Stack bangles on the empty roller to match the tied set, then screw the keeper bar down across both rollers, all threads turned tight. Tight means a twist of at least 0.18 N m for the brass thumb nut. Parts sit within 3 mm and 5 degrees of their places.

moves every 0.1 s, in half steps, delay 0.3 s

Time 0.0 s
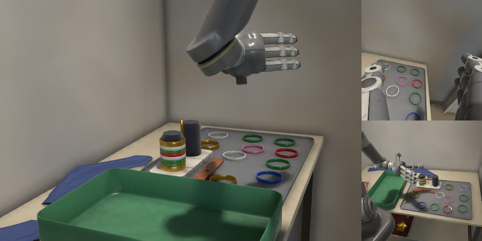C515 R545531510544517588589480460152t500408676i530590678m500590678r470590678e563434432

hold
Ri500503499r500503499
Ri500513494r500513494
Ri500520490r500520490
Ri500528482r500528482
Ri500522485r500522485
Ri500515489r500515489
Ri500508494r500508494
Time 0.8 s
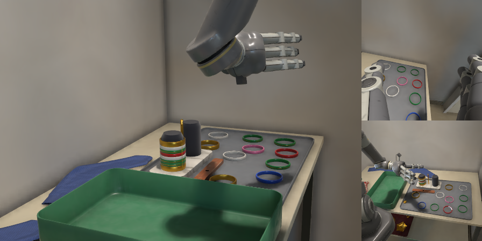C515 R545531510544517588589481460152t500408676i530609669m500590678r470609669e563434432

hold
Rt500501500m500499500
R501500503501500506500t500509500m500491500
R500502507502500516500t500512500m500488500
R498506513502502526500t500511500m500489500
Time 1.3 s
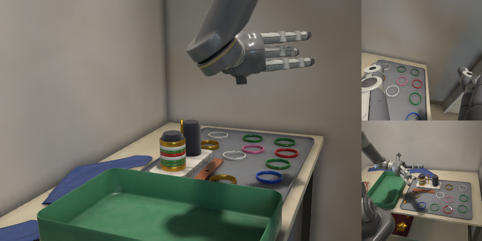C515 R545531510544517588589481460152t500407676i530624658m500590678r470624658e563434432

R498506518503504536500t500509499m500490499
R496508524502506547500t500508499m500489499
R496512528499510555500t500507500m500489500
R496512531497514558500t500507500m500488500
